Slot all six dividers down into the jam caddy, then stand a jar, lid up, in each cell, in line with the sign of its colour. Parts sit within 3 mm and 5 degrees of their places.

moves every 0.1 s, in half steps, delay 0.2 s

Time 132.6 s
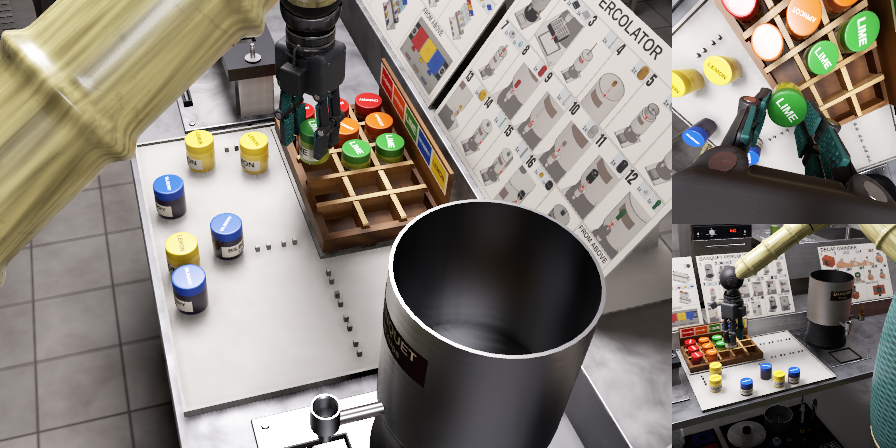C544 R495678484499600499585500447043e491555383

R502520503502500499500
R498512501
R498506501
hold
R500500500
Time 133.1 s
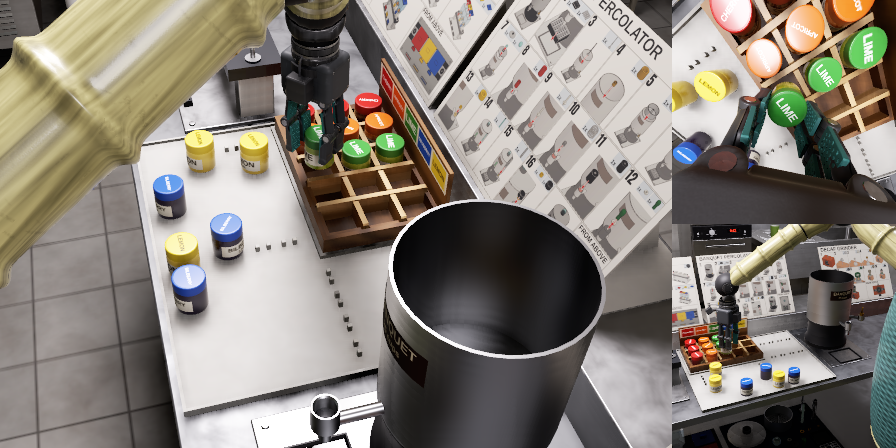C544 R496684486500600500585500447043e491558386

hold
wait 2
R501504502
R501512502
R498522501
R498528501e508520507
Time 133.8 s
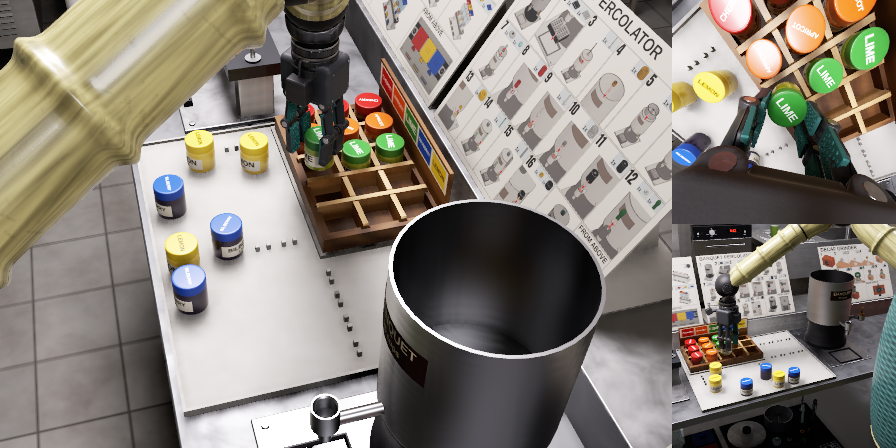C544 R496685486500600500585500447043e491559387

R500530500
R502530499
R500518500
R497508500
hold
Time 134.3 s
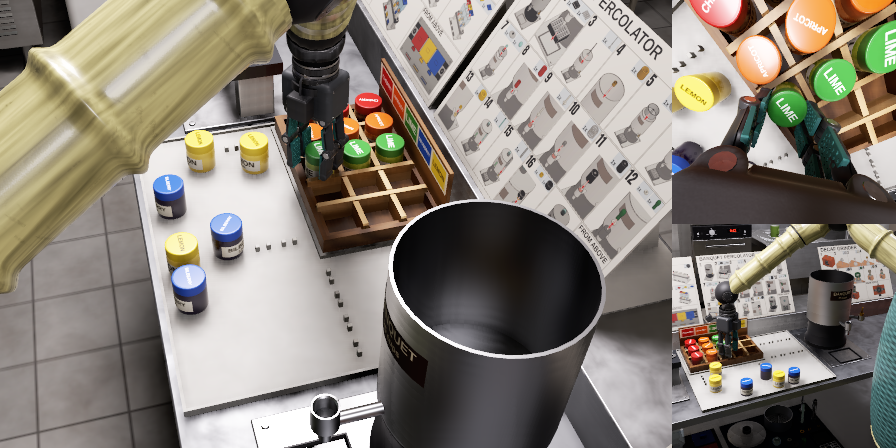C544 R496692486500600500585500447043e493563389

hold
hold
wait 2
R502498499
hold
hold
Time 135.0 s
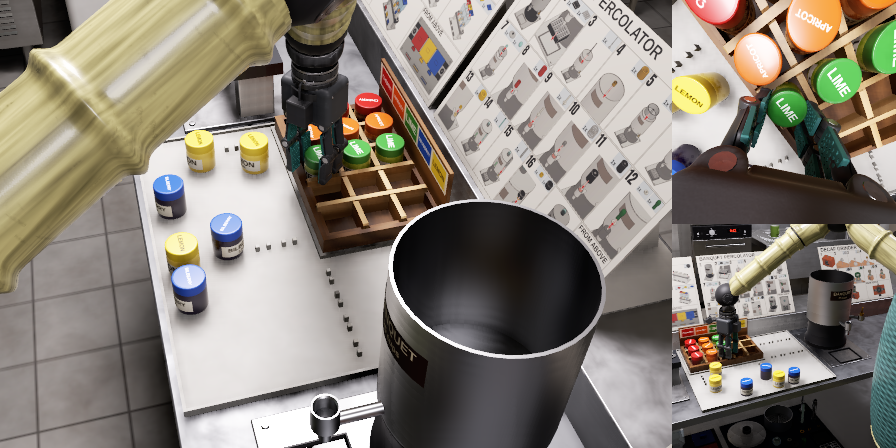C544 R496693486500600500585500447043e492563389

hold
R500500500500500500510
R500500500500500500507
hold
hold
R497492500
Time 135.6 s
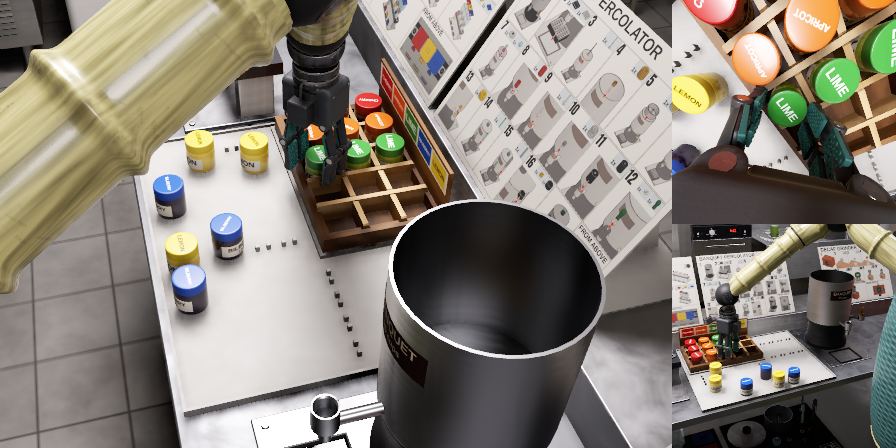C544 R496693486500600500585500447050e493563389

R499478498
R499462498
R497446500
R485452496500500500504
R466472491e492474489
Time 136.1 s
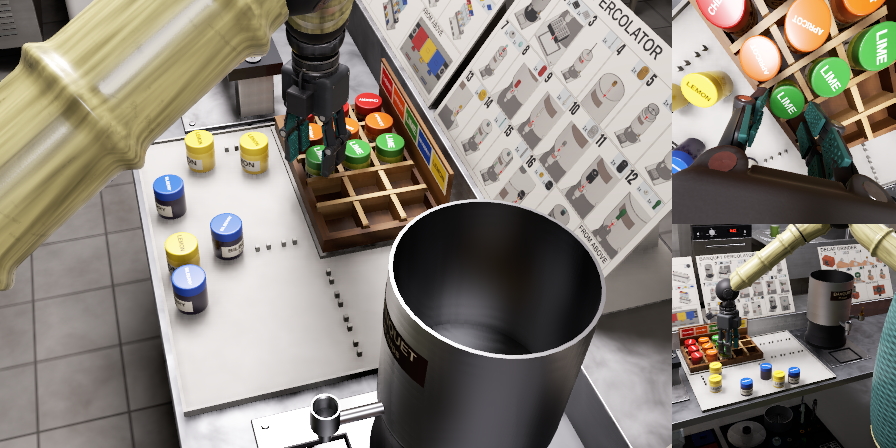C544 R496684486500600501585500447050e491558386

R442490483
R422498476
R406498471
R399498469498502501500e464462505
R399500469e462464506
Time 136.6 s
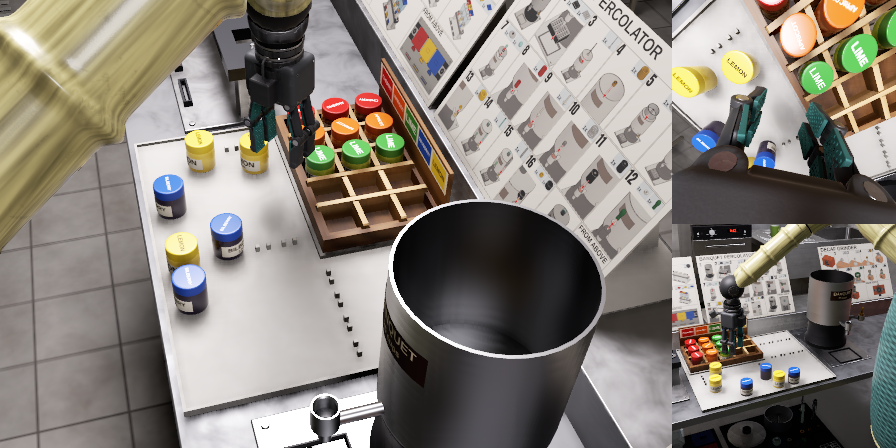C544 R479682481500600501585500447054e485549386

R403502471e457464510
R406502471e457466513
R407506473500502500500e456472515
R419510476e460480517
R437518480e467490520
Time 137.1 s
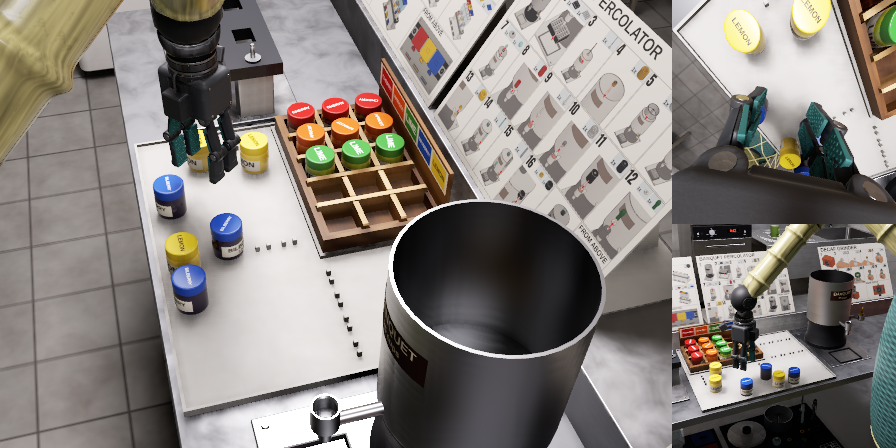C544 R453682472501600501584500446054e472539389

R458520487500500503500e478496517
R473520490e486502515
R486514495e493504510
R493510498e499506506
hold
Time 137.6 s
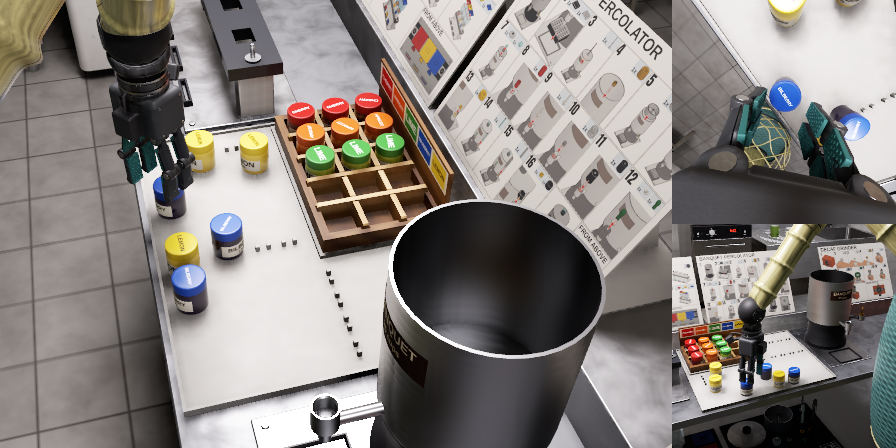C544 R441687469500600500584500446054e466537394

hold
hold
hold
R498512501
R498524501
R501532502
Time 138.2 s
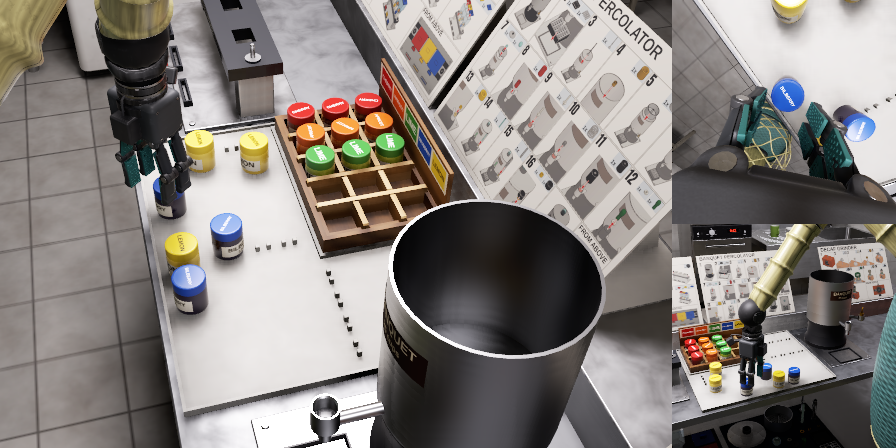C544 R441689469500600500584501446054e466538395

R501532502
R500520500
hold
hold
R499500498500500500480
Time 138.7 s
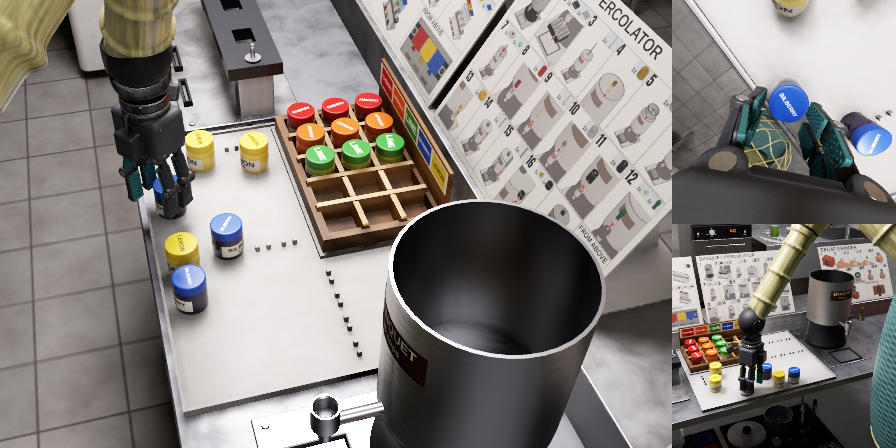C544 R441695469499600500584501446054e465542398

hold
hold
hold
hold
hold
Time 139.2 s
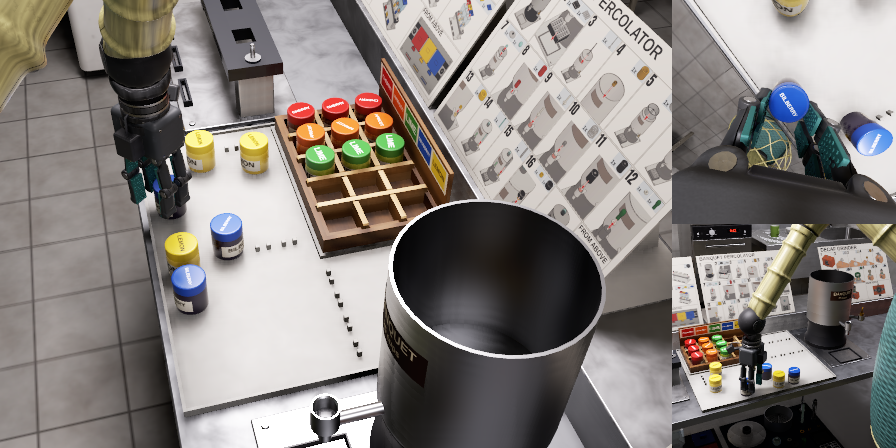C544 R441695469499600500584501446043e465542398

R500486500
R501468502
R506438501e509470463
R513416500e516462448
R535414503500504500500e525468444
R559428508e535482446
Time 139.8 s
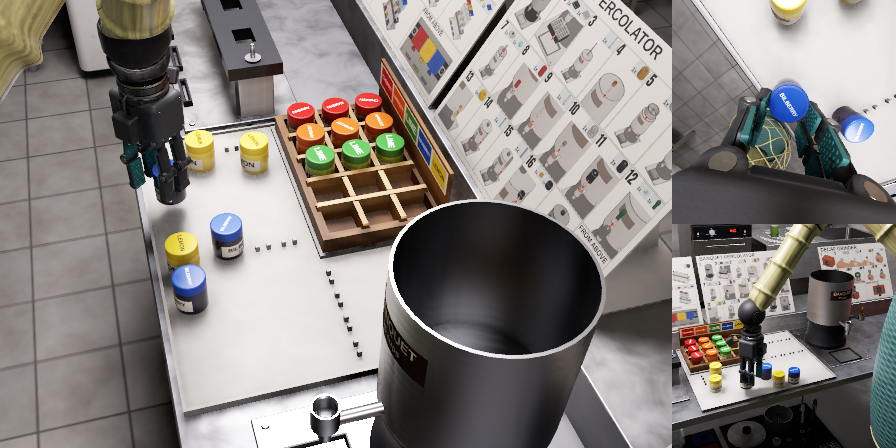C544 R443683469500600500584501446043e467535391

R578458511500506500500e544502459
R595482513500508500500e546516471
R604494514500508500500e546524478
R604498514500506500500e543528480
R604500512500508497500e541528484
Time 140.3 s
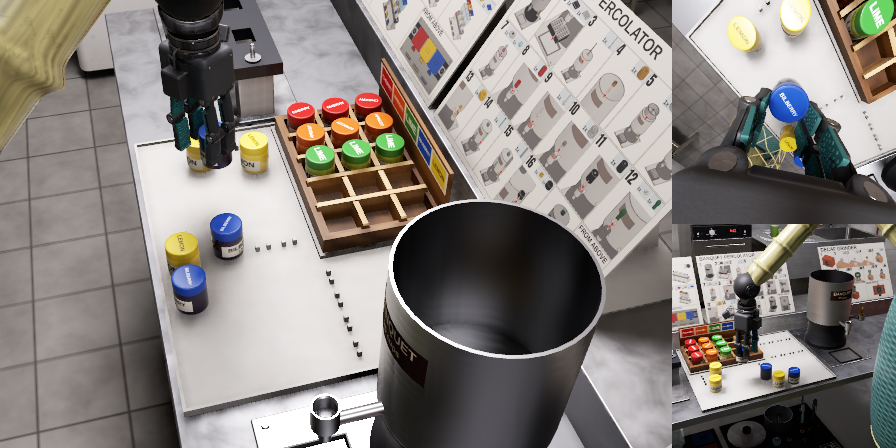C544 R468672473499600500580501440043e478537380

R602500513500508497500
R602498513500506497500
R602500513502508499500
R601500514502508499500e536536491
R602500513500508497500e534540492
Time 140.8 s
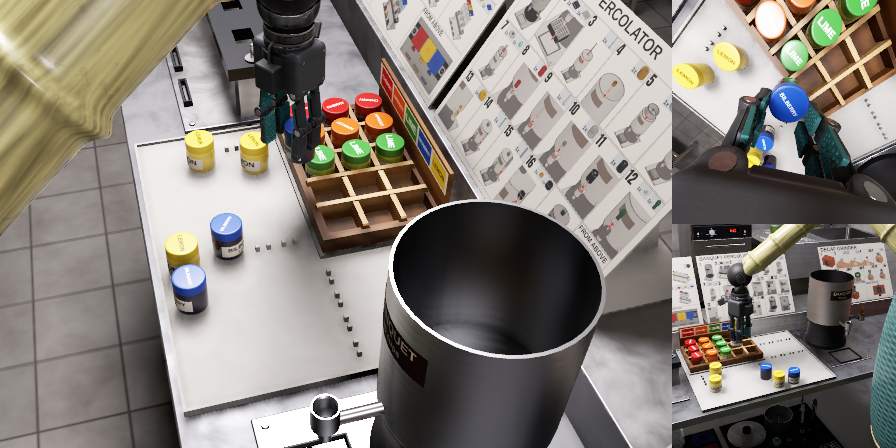C544 R493672476499600500576501435043e489545376

R597502512500506497500
R590506512500506500500
R576514511500506500500
R559524508
R539532505500502497500
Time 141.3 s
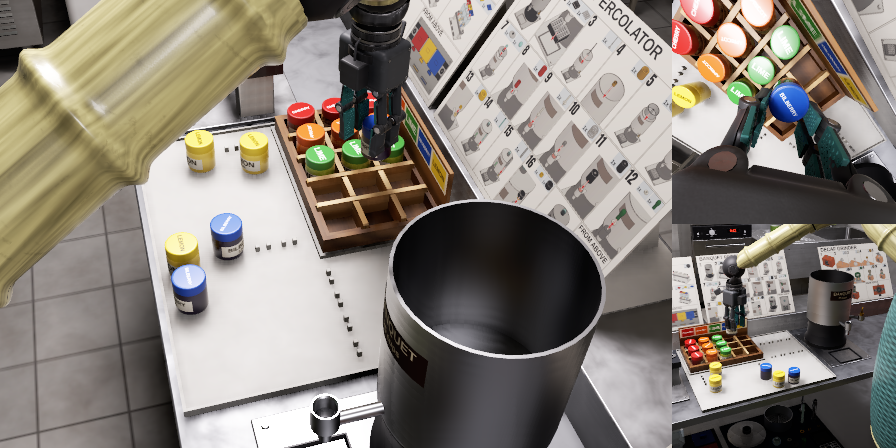C544 R519674479499600500572501431043e497557376

R522536503500502497500
R510532503
R503526500e510518503
R500514500e509512498
R500506500e503504500
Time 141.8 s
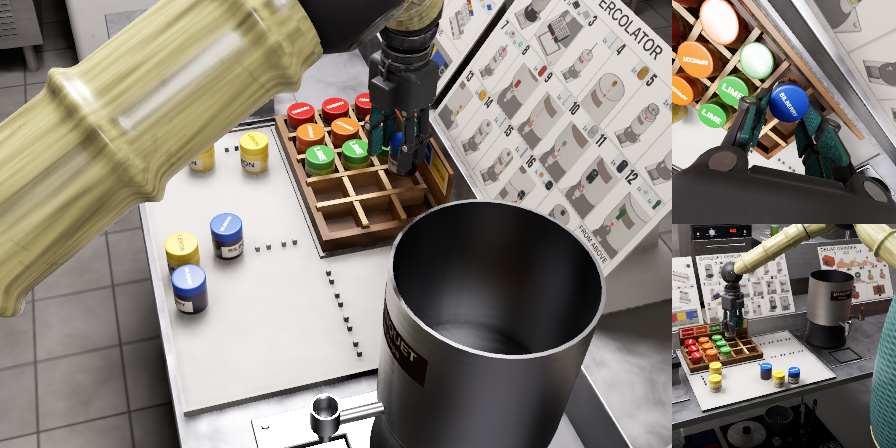C544 R525683480500600500571500430043e500564379

hold
hold
hold
hold
R500504503
R500512503
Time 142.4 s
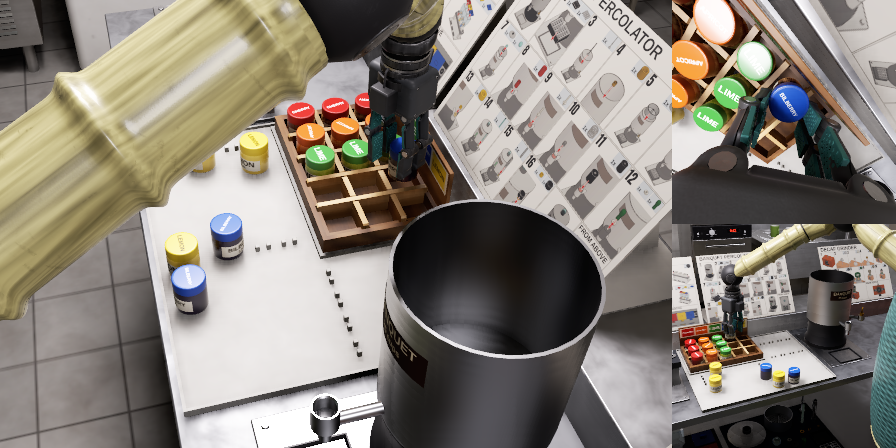C544 R525684480500600500571500430043e500564379

R498524501
R500530500
R500530500
R498526501
R498518501
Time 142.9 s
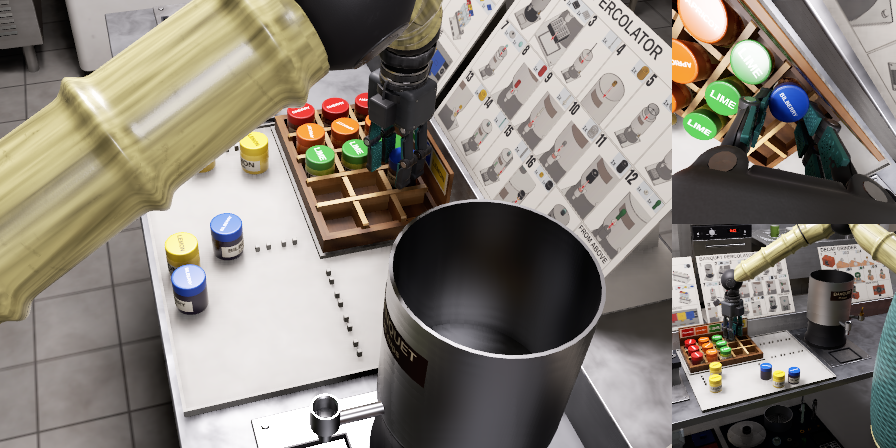C544 R526690480500600500571500430043e501568381

R500510500
hold
hold
R499502498500500500510
R499502498500500500505
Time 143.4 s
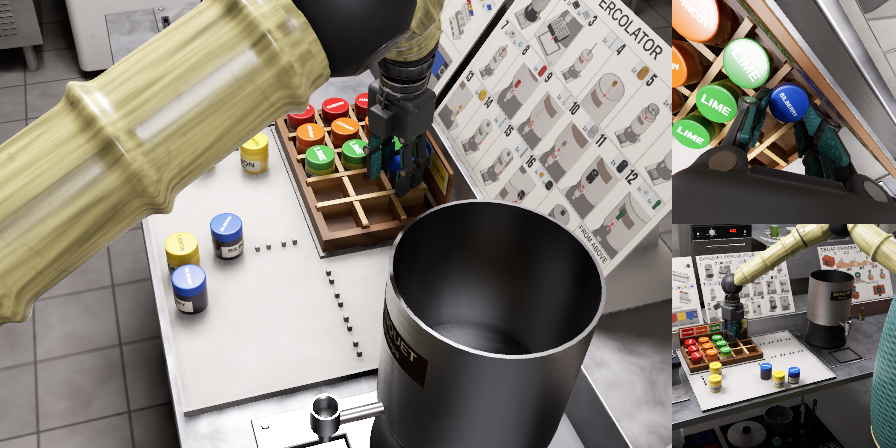C544 R525693480500600501571500430043e501569382

hold
hold
R498492501
R498478501
R498460501
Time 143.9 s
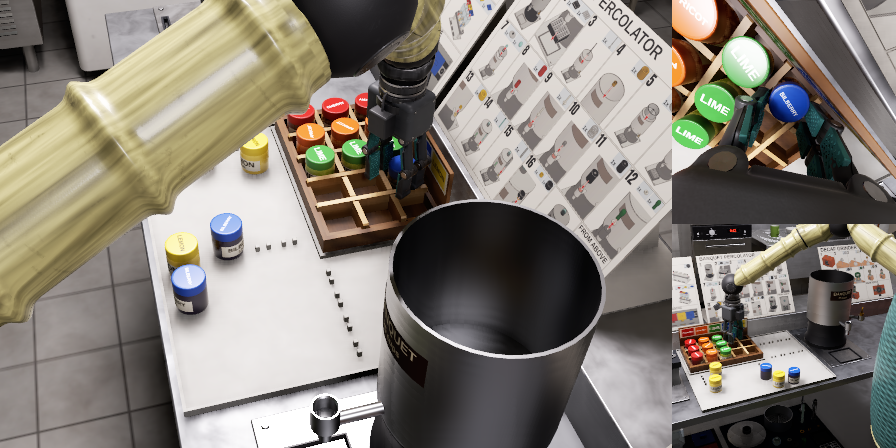C544 R525693480500600501571500430048e501569381

R497446500e497474482
R487450492500502500506
R470472483
R448490474498502501500
R426496465498504501500
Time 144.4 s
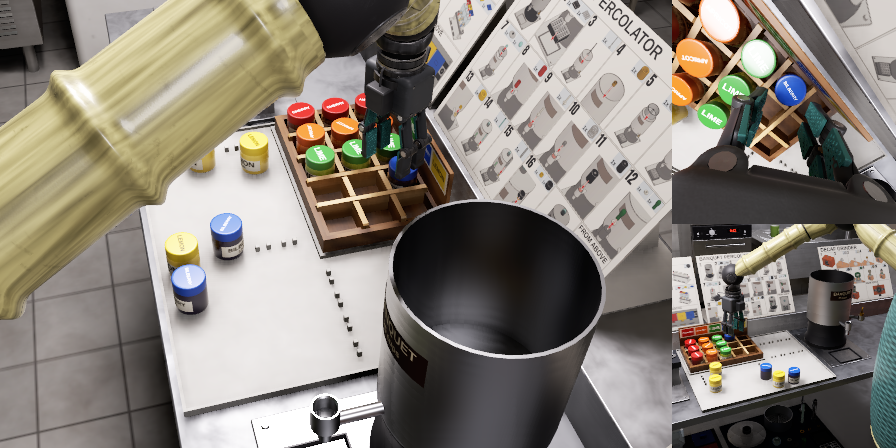C544 R522682478500600501570500429054e499561378

R413498461500506500500e478448484
R406498456500506500500e474448485
R406500456498506501500e470450490
R403500455498506501500e465450494
R405500457
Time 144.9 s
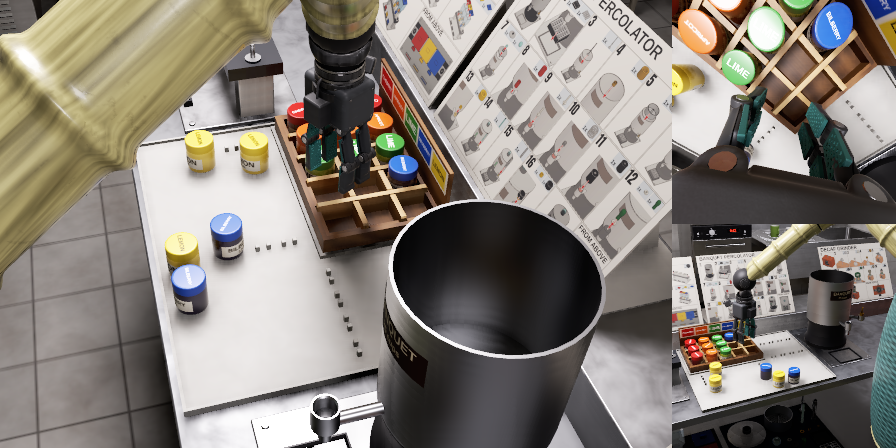C544 R499682467501600500567500426054e492547374

R406500456500504503500
R410502458500506503500
R415506461498506501500e459464509
R423512465498504501500e464474512
R440516473e471484514
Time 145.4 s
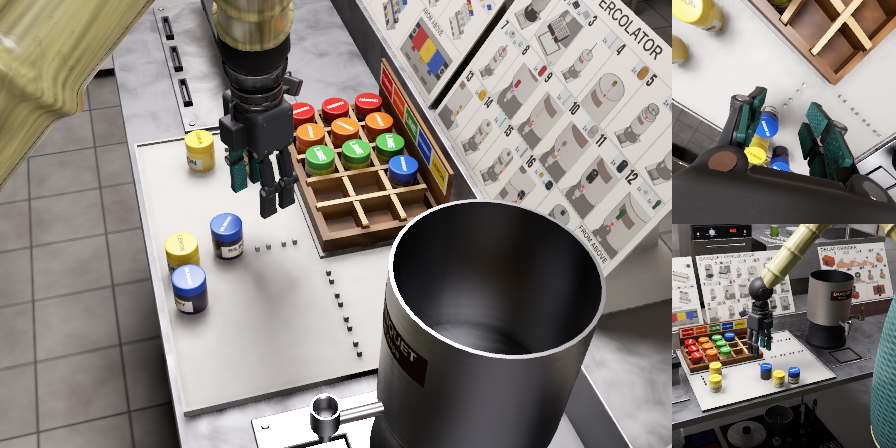C544 R474682456500600500563500422054e479534375

R458518481500502500500e479494516
R476518488e488500514
R485516494e496504511
R493510498e499504506
R499504498e501502502
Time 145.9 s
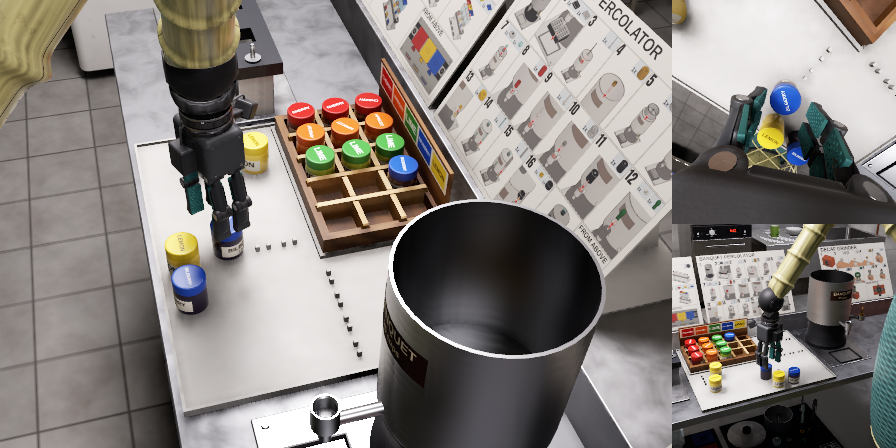C544 R464687451501600500562500422054e474532380

Re502500499
R500500500
hold
hold
R499512498
R499524498
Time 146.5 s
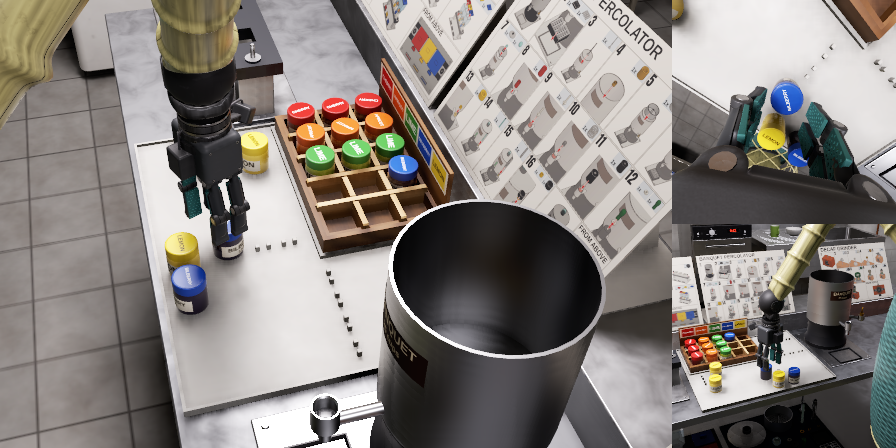C544 R464688451500600500562500422054e474532380

R498532501
R498532501
R500520500
R500506500
hold
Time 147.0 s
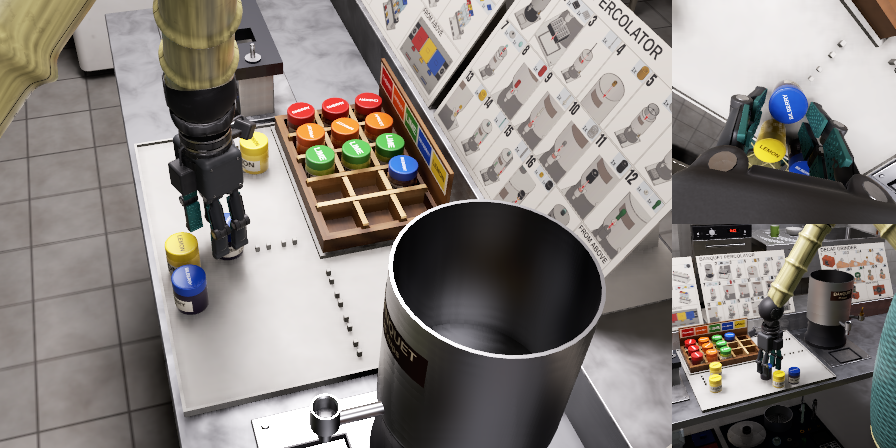C544 R463695450500600500562500422054e473536385

R499500498500500500480
R500500500
hold
hold
hold
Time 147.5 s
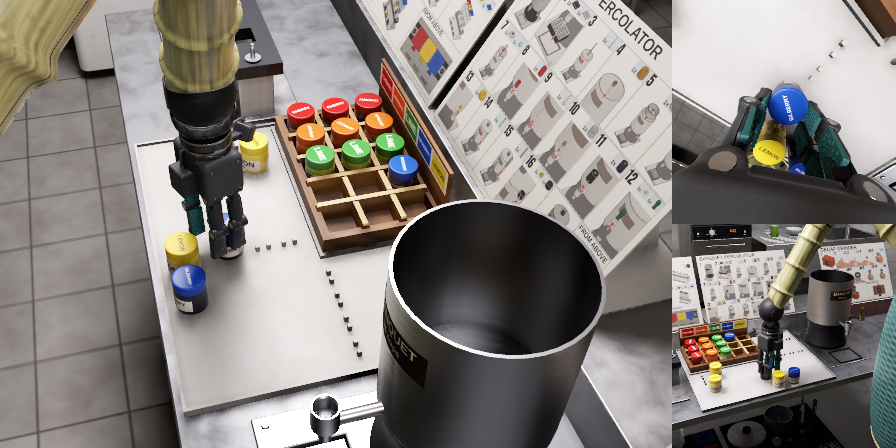C544 R463695450500600500562500422042e473536385

hold
R500482500
R500462500
R507436502
R516418508500498500500e518472441
R538426521500492500500e535490443
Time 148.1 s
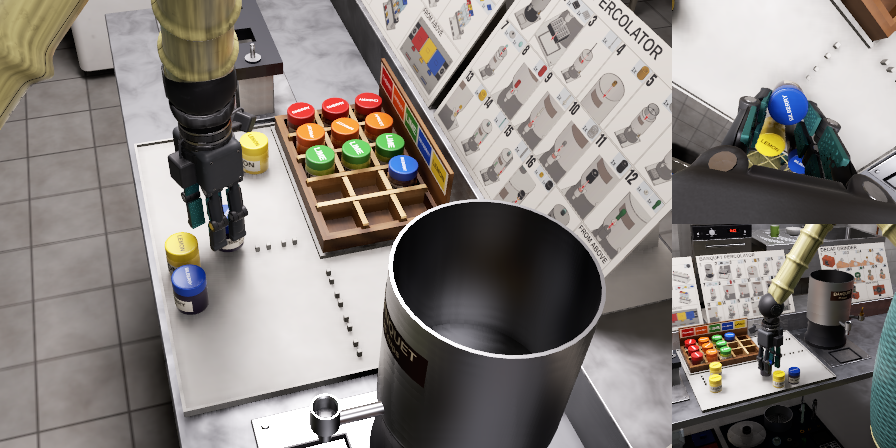C544 R464687451500600500562500421042e473532380

R561452531501488502500
R581478541498484501500
R592494548500482500500
R597498552502480499500e553556497
R599500551502480499500e551558501
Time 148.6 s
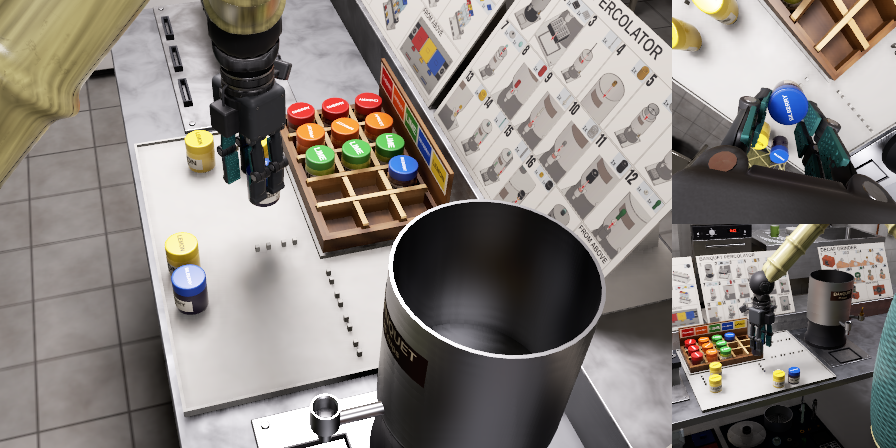C544 R482676460499600500571501430042e485536370

R595502549502482499500e542556506
R588502547500482497500e536554511
R576506541500484497500
R563512533502488499500
R542522523502492499500
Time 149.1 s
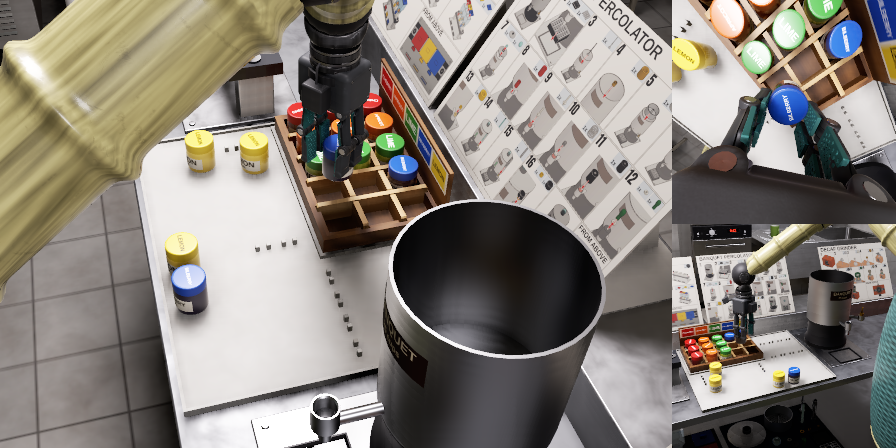C544 R508677473499600500583501444042e497552372

R526526515500494497500
R513524508
R504522502502498499500
R500514500
R500506500
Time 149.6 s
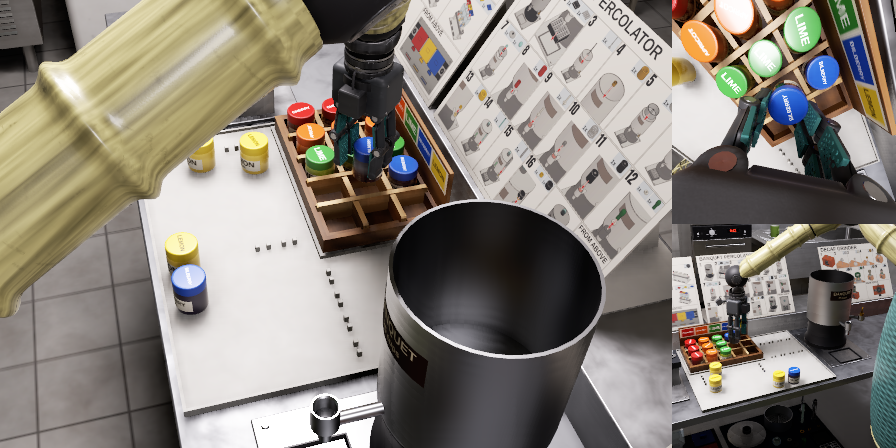C544 R513683476500600500585500447042e499559375

hold
hold
hold
R497506500
R498514501
R498524501e506518505
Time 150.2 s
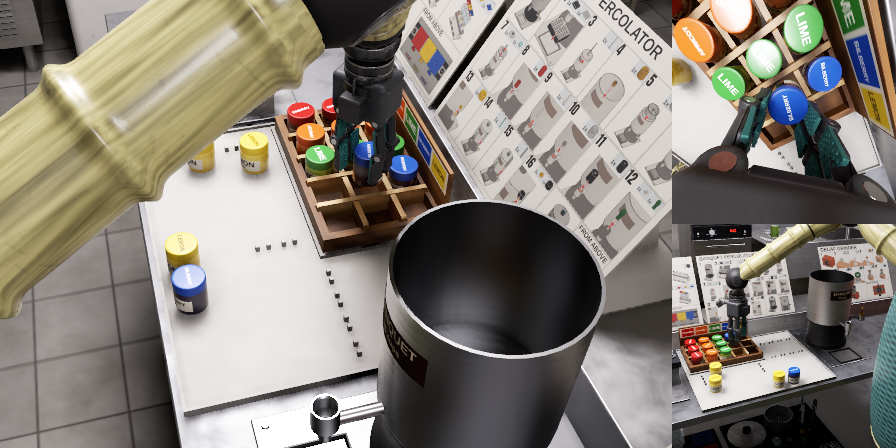C544 R513684476500600501585500447042e499560376

R500530500
R500534500
R498528501
R497518500
R499508498
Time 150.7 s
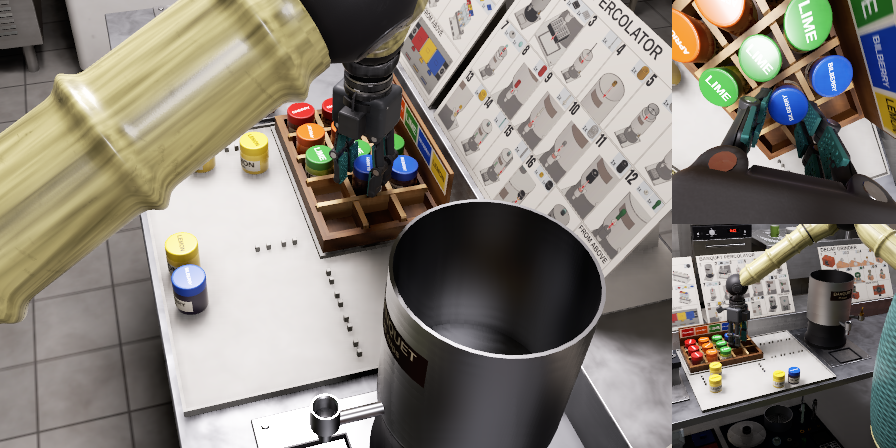C544 R513691476500600501585501447042e501564378

hold
R500502500
hold
hold
R500502500500500500510
R500502500500500500507
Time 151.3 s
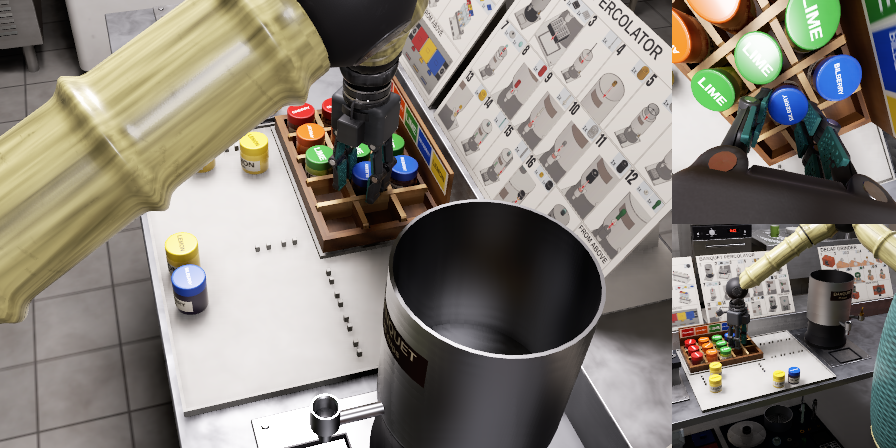C544 R513693476500600501585500447042e501565378

hold
hold
R500492500
R500480500
R499462498
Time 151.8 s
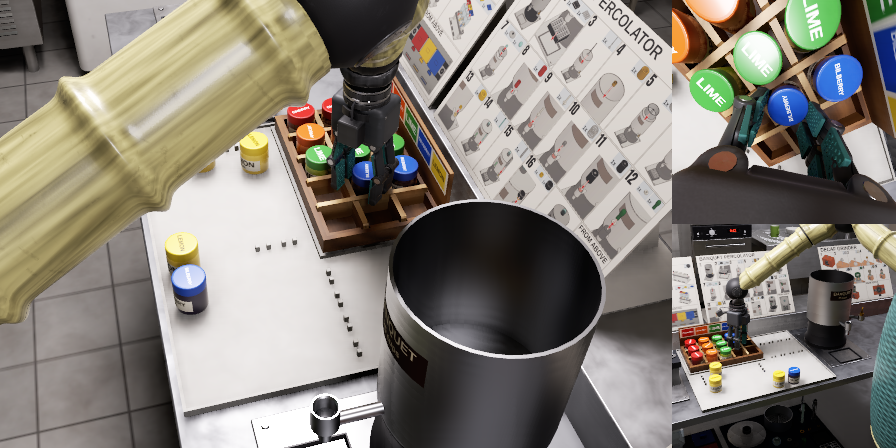C544 R513693476500600501585501447049e501565378

R496446498e497472482
R488448491500500500505e494468479
R476470481e493470480
R461488465e492466479
R441496449e488458474
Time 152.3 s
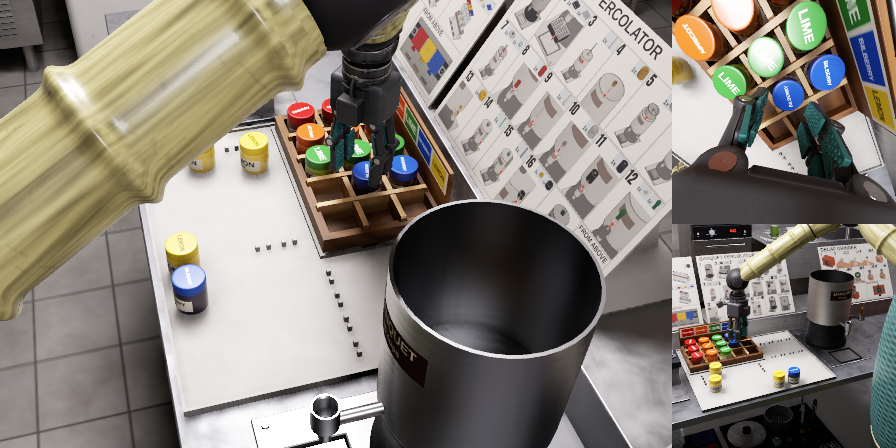C544 R512683475500600501585501447054e499557374

R429498439e484452472
R423498435e482452473
R422500433e479452476
R422500433e474454479
R421500432e471454482
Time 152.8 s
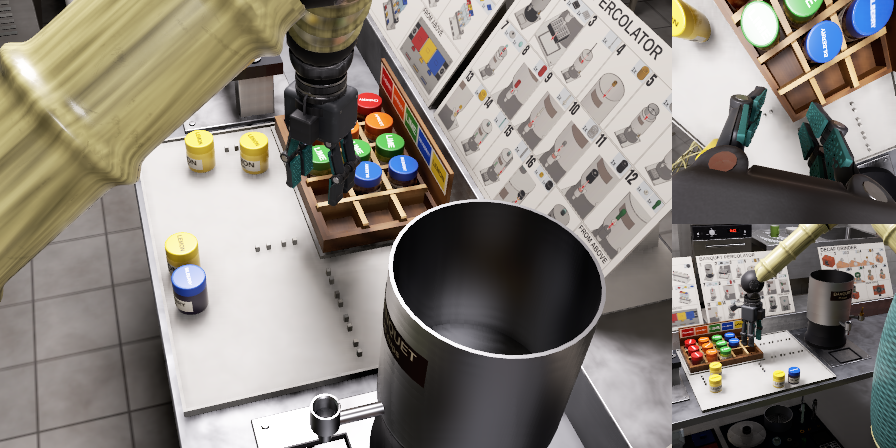C544 R494682460500600501585500447054e494544367

R422498433e471456484
R422500433e468458487
R424500432e463458491
R426502435e462462496
R430506440e462466503
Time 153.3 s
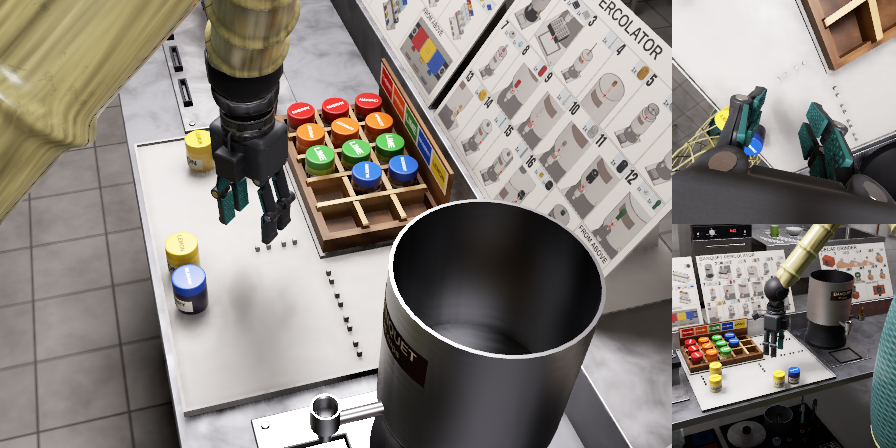C544 R473682441500600501585500447054e484531363

R440512450e466476511
R453516461e470484517
R467518470e477492520
R478520481e484500519
R488516491
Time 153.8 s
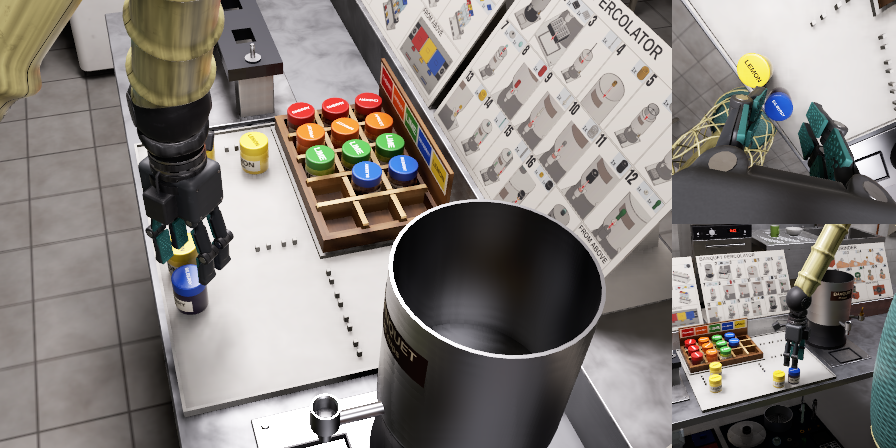C544 R457685427500600501585500447054e474524366

R495508496
R499504498
hold
hold
hold
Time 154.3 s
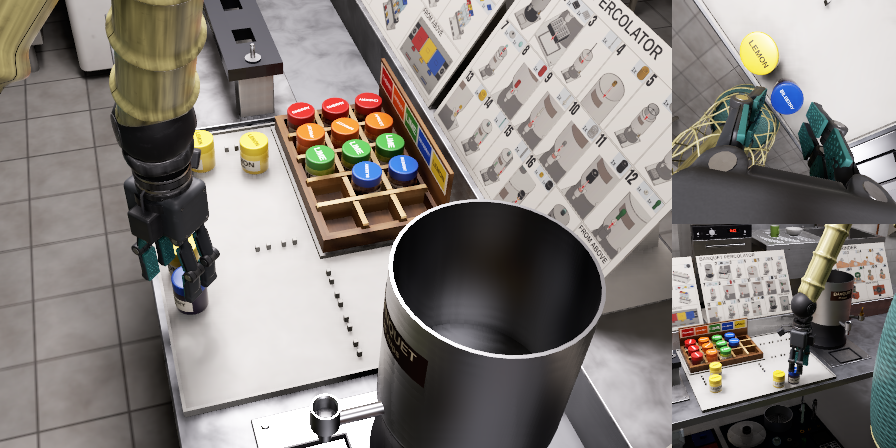C544 R455688425500600501585500447054e473524369

R500512500
R501524502
R501532502
R498534501
R498520501
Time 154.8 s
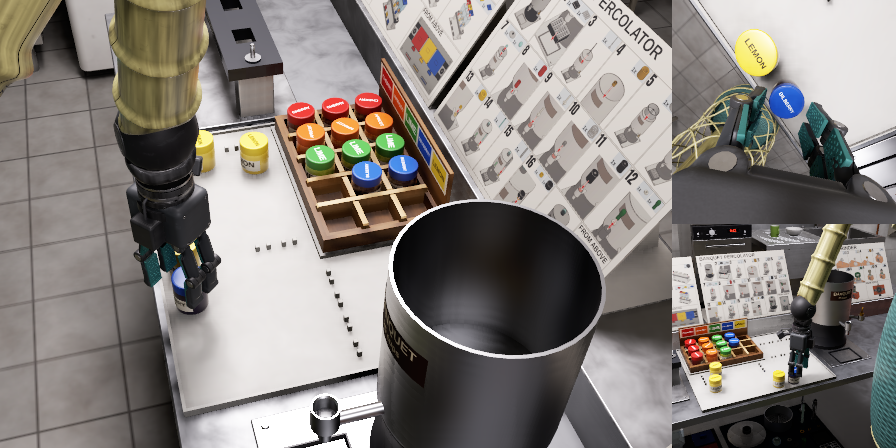C544 R455693425500600500585500447054e472527373

R500506500
hold
R500500500500500500480
hold
hold
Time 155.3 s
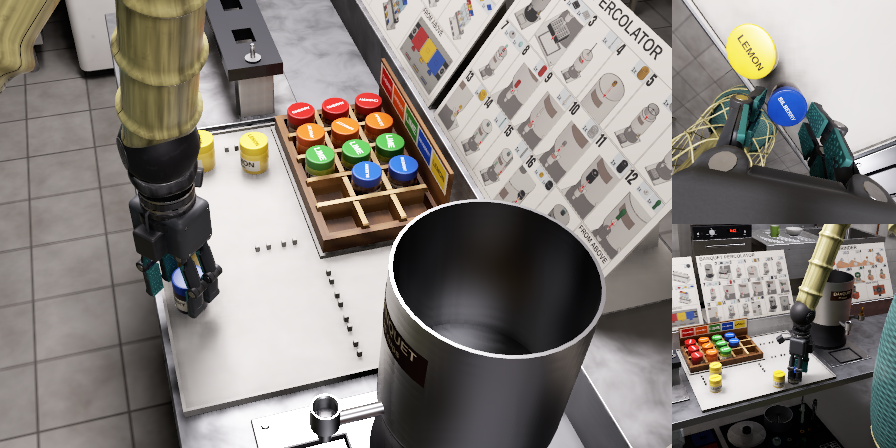C544 R455695425500600500585500447048e471528377

hold
hold
hold
R500484500
R500464500e514486462
R505436504e522476433
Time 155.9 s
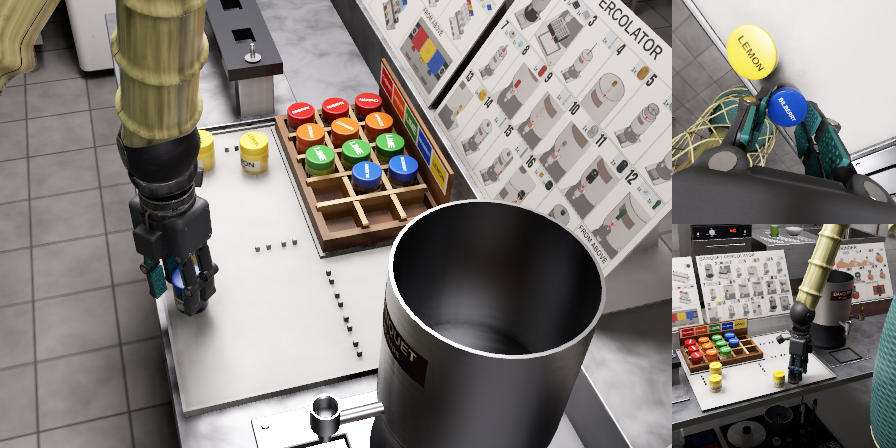C544 R455694425500600500585500447043e471527375

R511418512e524474419
R526422528e532488426
R543440547e535506451
R560468563e541526481
R571488574e540538507
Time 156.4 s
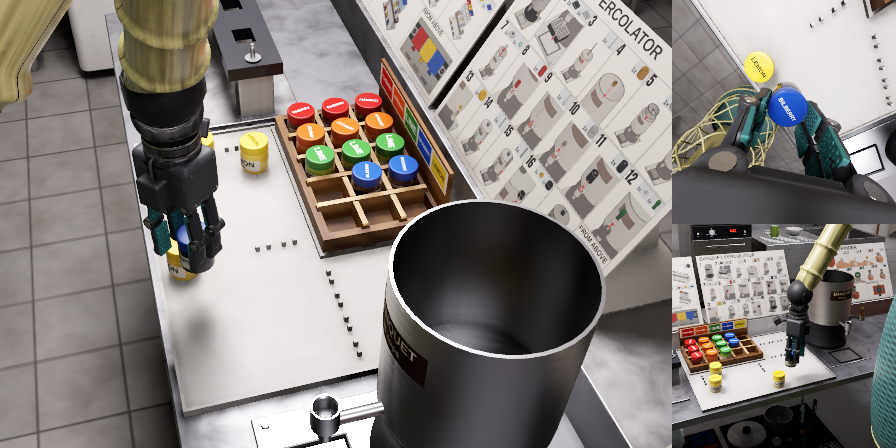C544 R461676431500600501585500447043e479523358

R572498579e538544521
R575500579e532546526
R575500579e529546528
R572500576e524546529
R571500574e521544532
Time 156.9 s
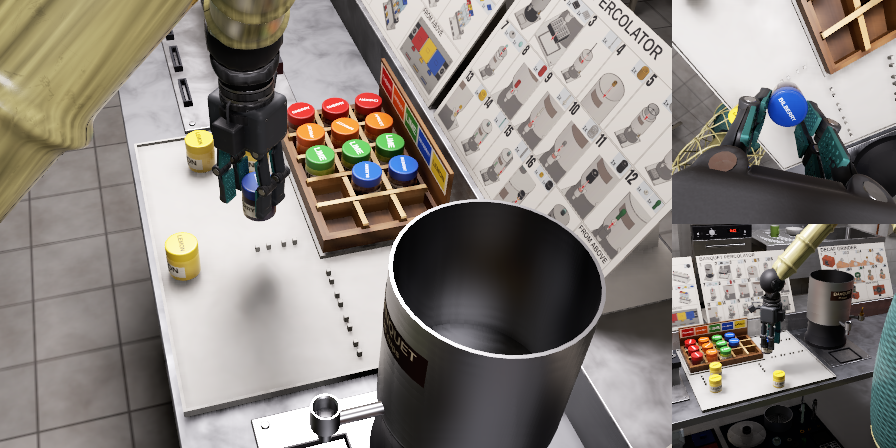C544 R481674452499600500585501447043e489536362

R565504569e518544534
R555510559e514542535
R543518547e511538532
R531524534e508532527
R518530521e505528524
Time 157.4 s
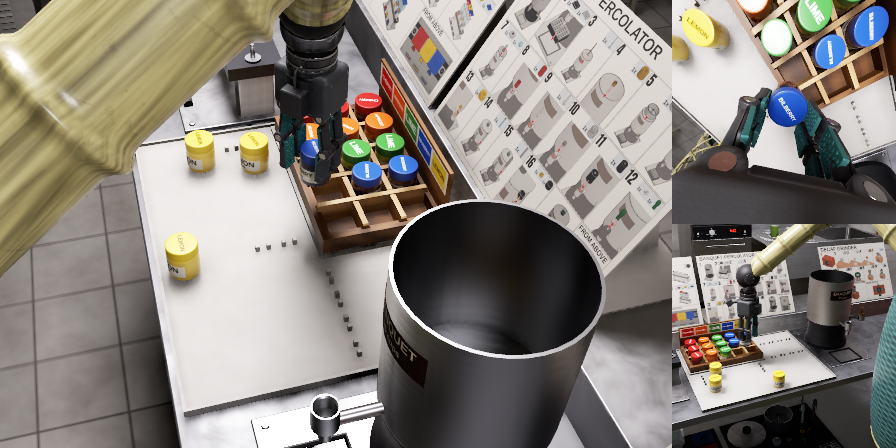C544 R497676469499600500585501447043e495548371

R507530510e503520518
R502524503e501512512
R501514502e502508506
R500508500
hold
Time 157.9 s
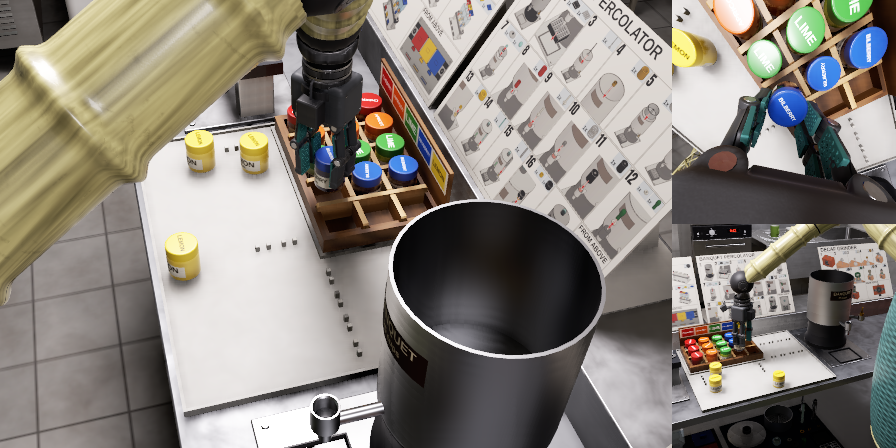C544 R500683472500600501585500447043e496554375

hold
hold
R499504498
R499512498
R500524500
R500530500
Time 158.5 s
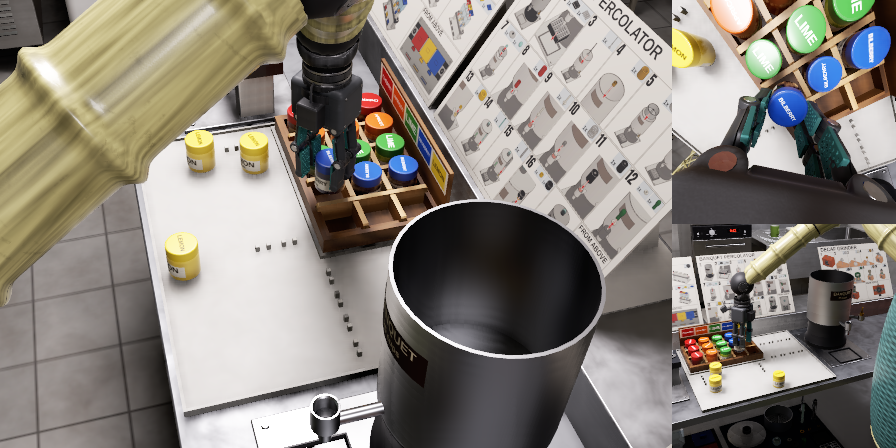C544 R500685472500600501585501447043e496554375

R500532500
R500526500
R499518498
R499510498
hold
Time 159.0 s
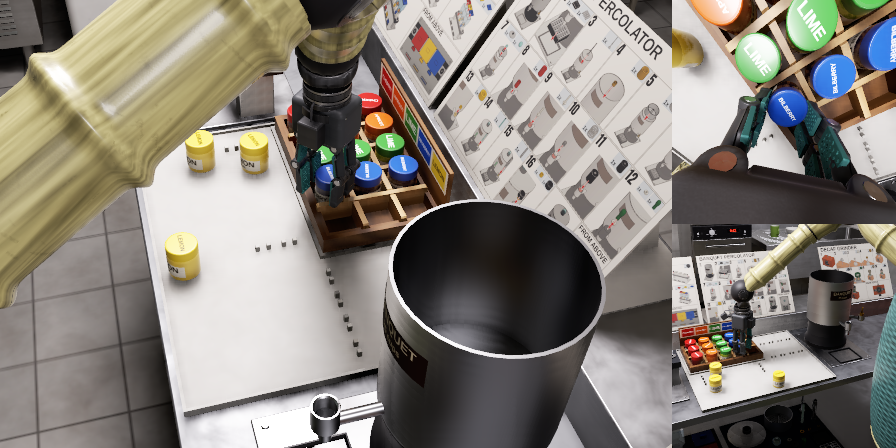C544 R500692472500600500585501447043e497558378

hold
R498500501500500500510
R498500501500500500507
hold
hold
